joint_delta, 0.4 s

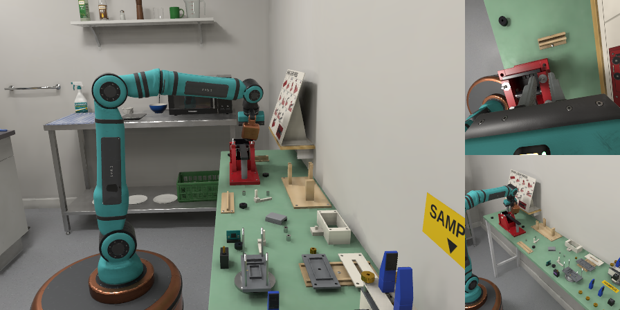R joints -29 -1 99 18 76 105, 560 356 139, -5 32 -94, 98 18 1, 25. Camera 761 -1204 490, -17 95 -26, 98 17 -3

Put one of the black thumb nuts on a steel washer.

R465500474471523377513
